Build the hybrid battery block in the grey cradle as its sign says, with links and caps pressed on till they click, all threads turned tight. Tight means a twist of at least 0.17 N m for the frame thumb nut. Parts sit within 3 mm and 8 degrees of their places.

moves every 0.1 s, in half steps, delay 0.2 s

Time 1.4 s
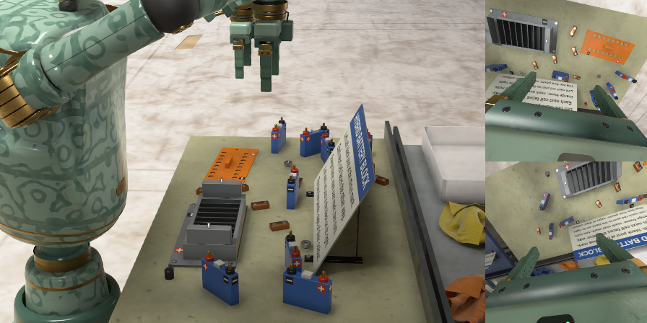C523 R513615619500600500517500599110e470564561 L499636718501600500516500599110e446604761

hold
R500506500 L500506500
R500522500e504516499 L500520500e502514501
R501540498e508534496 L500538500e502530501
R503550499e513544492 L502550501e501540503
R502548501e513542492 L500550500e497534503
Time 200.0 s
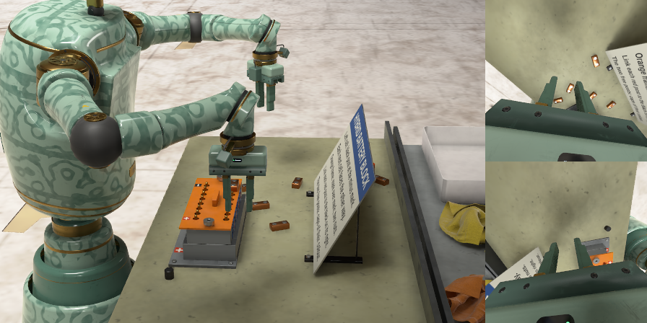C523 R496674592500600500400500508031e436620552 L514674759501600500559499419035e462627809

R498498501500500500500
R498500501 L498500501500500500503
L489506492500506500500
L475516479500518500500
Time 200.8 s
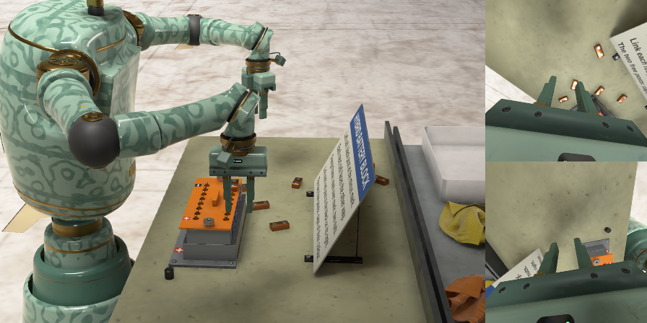C523 R496674592500600500400500508031e436620552 L505682752500600500540500408038e462631809

L414584431498560501500
L414584431500560500500
L416580434500558500500
L420574437497554499500
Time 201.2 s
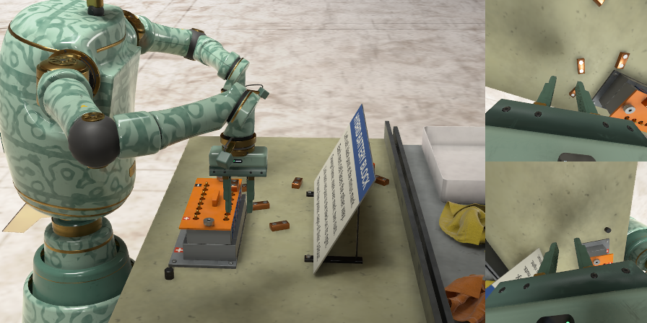C523 R496674592500600500400500508031e436620552 L488700738500600500498500400038e462643804

L434562447497544499500
L452544462500532500500
L473524480500518500500
L489510492
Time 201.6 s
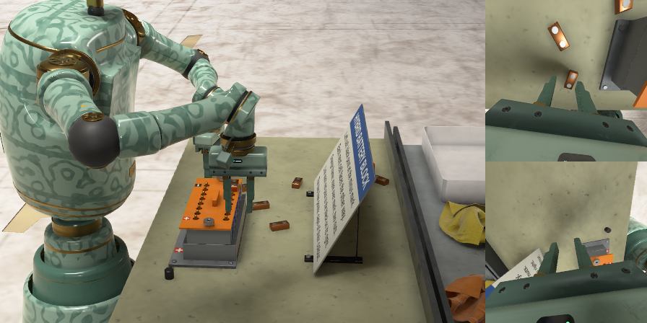C523 R496674592500600500400500508031e436620552 L474714727500600500466500406038e462655797

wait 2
L500498500500500500500
hold
L498502501
L496520502500502500500
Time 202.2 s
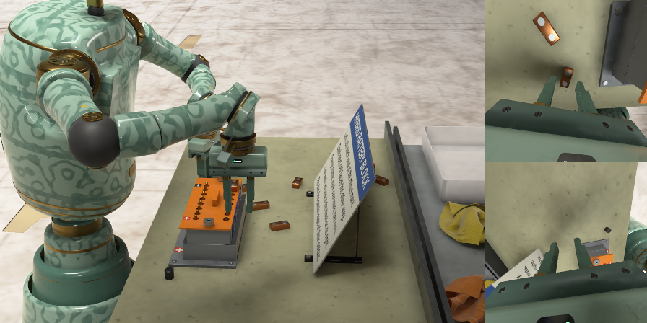C523 R496674592500600500400500508031e436620552 L473715726500600500463500407038e462656796

L496538502500504500500
L496542500498504501500
L497536499
L498522501
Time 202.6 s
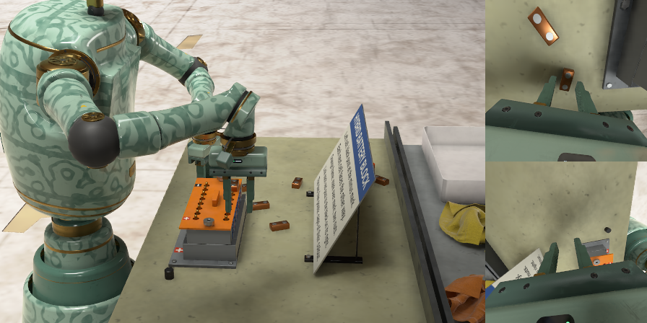C523 R496674592500600500400500508031e436620552 L473721726500600500461500408038e460659796

L498512501
hold
hold
L500498500499500498462
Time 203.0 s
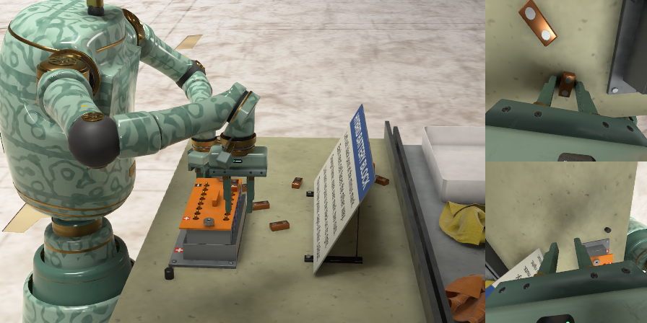C523 R496674592500600500400500508031e436620552 L472725726499600500461499408038e459660796

hold
hold
hold
hold
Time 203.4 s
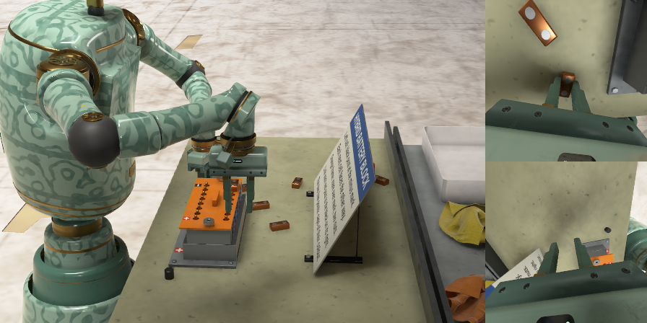C523 R496674592500600500400500508031e436620552 L472725726500600499461499408021e458660796

hold
L500476500
L501450497502498499500
L500424484503482501500
L500410470501466502500
L502416458500454500500
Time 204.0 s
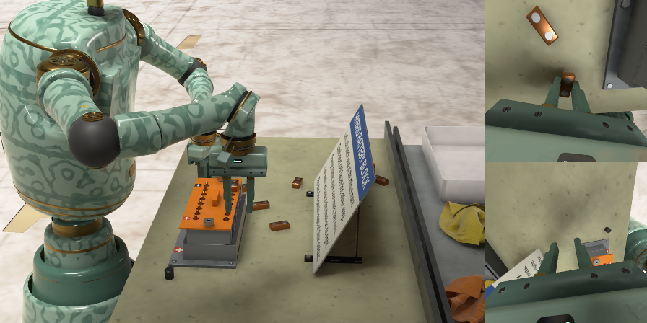C523 R496674592500600500400500508031e436620552 L473716725500600500465500406021e462657796

L501434452500446500500
L502450449501442502500
L502460449501442502500
L503468451500442500500
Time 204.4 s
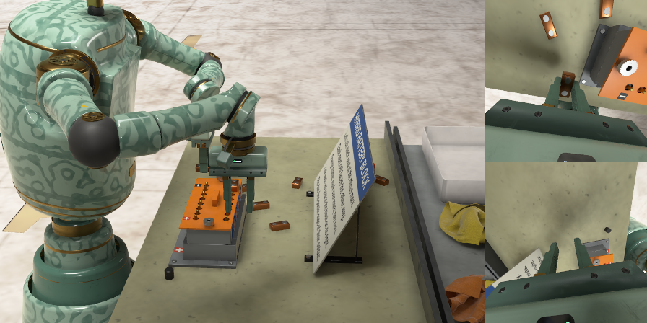C523 R496674592500600500400500508031e436620552 L473701715500600500502500400021e474652787

L501474452500442500500
L501480452500442500500
L502484449500442500500e531486444
L502490449500442500500
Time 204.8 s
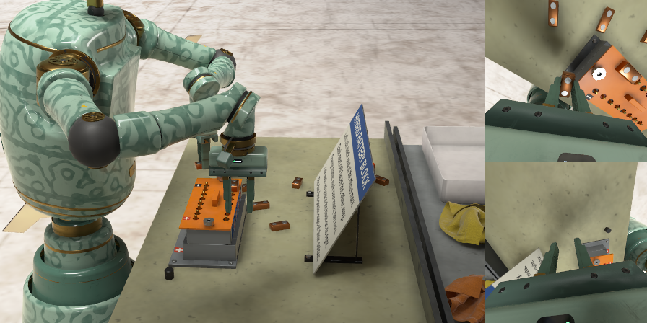C523 R496674592500600500400500508031e436620552 L474696705501600500542500409021e484647775

L502492449500442500500
L501496452500442500500
L501498452500442500500
L501502452500442500500e512494448
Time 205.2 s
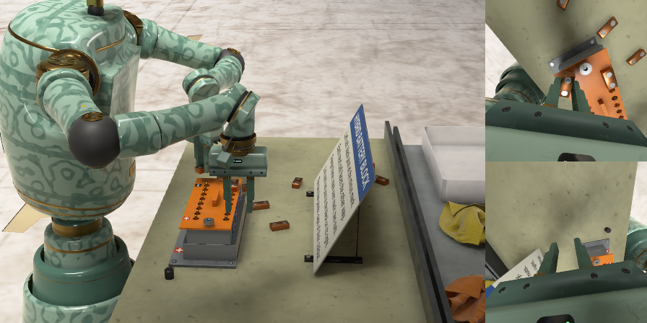C523 R496674592500600500400500508031e436620552 L474695694500600501576500435021e489644763

L501504452500444500500e509498450
L500506454499448498500
L500506459499452498500
L502504470500464500500
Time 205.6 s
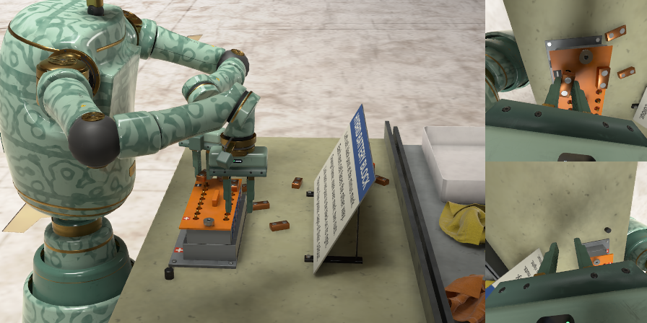C523 R496674592500600500400500508031e436620552 L475696684501600501595500470021e492643753

L502502478500474500500
hold
hold
L498498501
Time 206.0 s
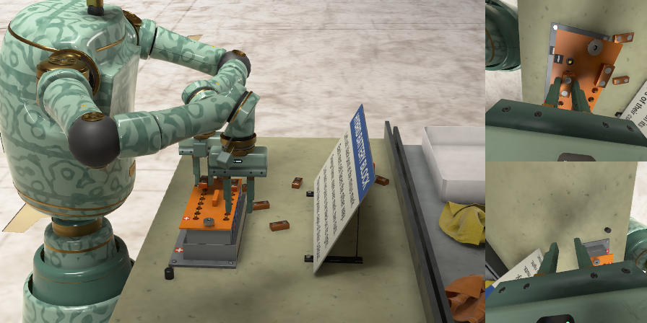C523 R496674592500600500400500508031e436620552 L475697679501600501599500490021e492642748

hold
L499500498500498500500
L499504498
L498508501497498499500
L498508501497498499500
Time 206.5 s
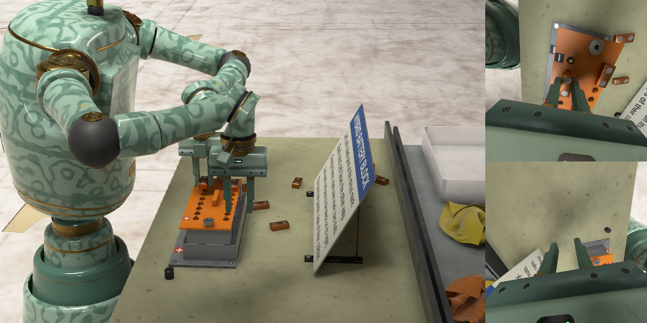C523 R496674592500600500400500508031e436620552 L475698679501600501600500491021e492642747

L498510501497498499500
L500510500
L500510500
L500510500
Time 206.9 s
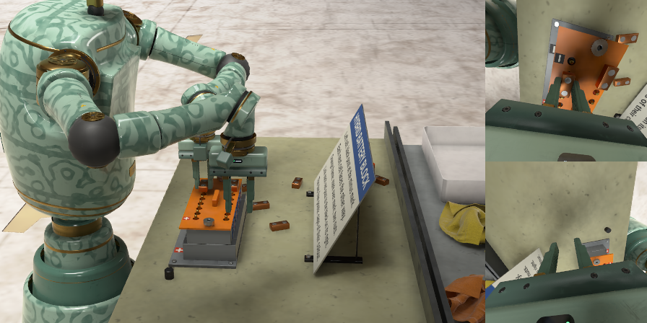C523 R496674592500600500400500508031e436620552 L475700679501600499600499492021e491645749

L497510499
L497510499
L498512501
L498518501
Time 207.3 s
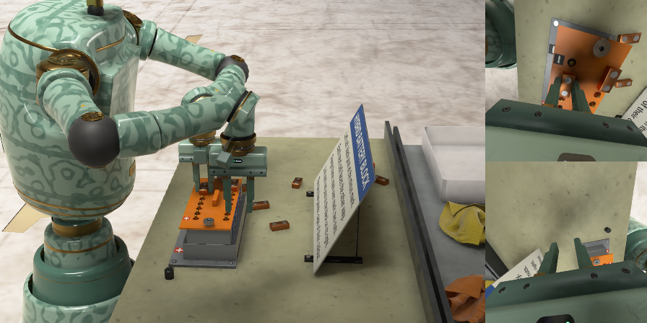C523 R496674592500600500400500508031e436620552 L475701679502600500600498492021e491646748

L498522501
L498528501
L500500500500500500500
hold
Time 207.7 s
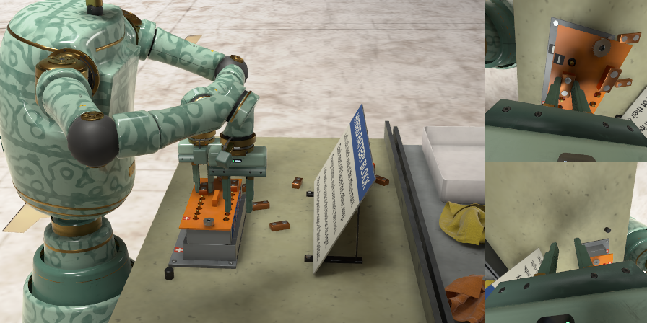C523 R496674592500600500400500508031e436620553 L475702679502600499600498492021e491646749

hold
hold
hold
hold
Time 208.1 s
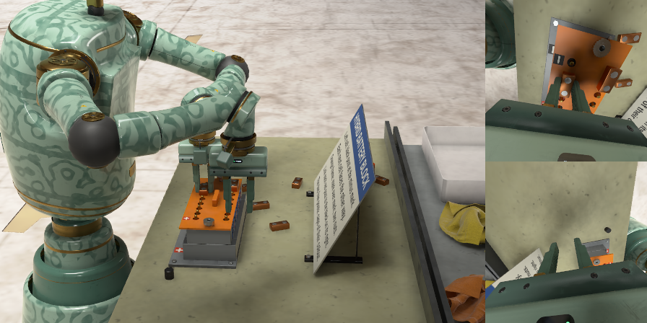C523 R496674592500600500400500508031e436620552 L475702679502600500600498492021e491646748

L498494501501500502500
L498490501
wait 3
L498498501500500500500
hold
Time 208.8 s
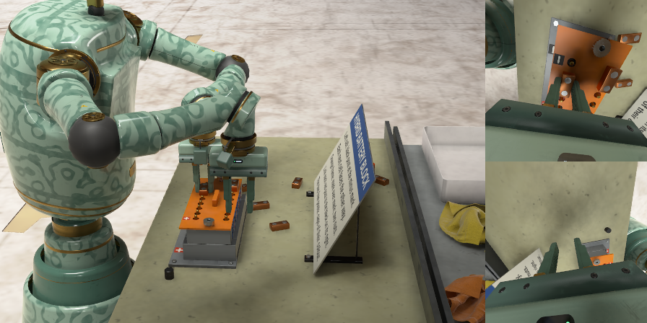C523 R497674592500600500400500508031e436620552 L475702679501600500600499492021e491646748

hold
hold
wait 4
L500500500500500500510
hold
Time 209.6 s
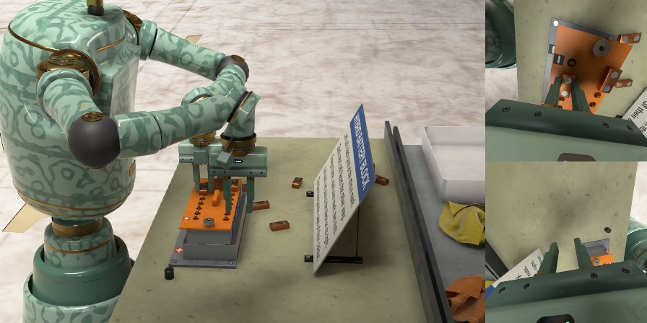C523 R496674592500600500400500508031e436620552 L475702679501600500600499492021e491646748

hold
L498498501
L498492501
L499468503
L503442510500504500507
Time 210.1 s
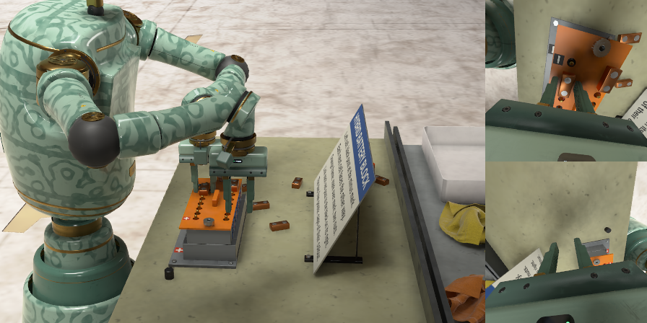C523 R496674592500600500400500508031e436620552 L475702679501600500600499492031e491645748

L516430537500520500500
L527438565501538502500
L535470588501550502500e485494597
L541504600501556502500e465526611
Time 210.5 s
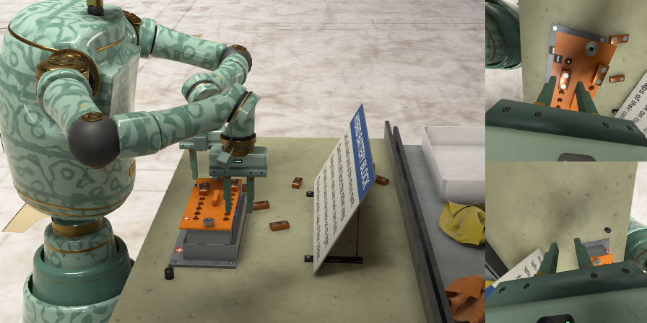C523 R496674592500600500400500508031e436620552 L477690683501600499598499483038e493636756

L543534604500560500500
L543552604500560500500
L540566601500558500500
L539574595502554499500
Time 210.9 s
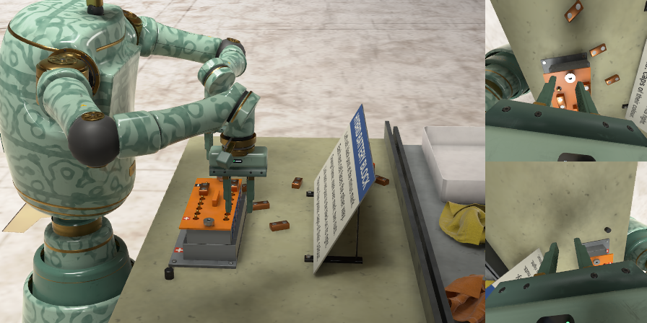C523 R496674592500600500400500508031e436620552 L485692704500600499583499445038e484643779

L535578588502550499500
L531574577502544499500
L522556556499532498500
L515536535499522498500
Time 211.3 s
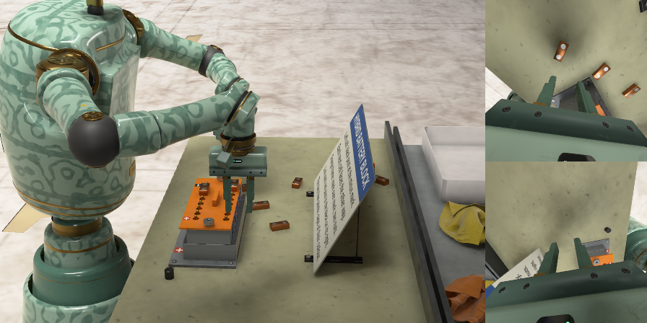C523 R496674592500600500400500508031e436620552 L493707724499600500557501418038e470650793

L507518517
hold
hold
L498498501
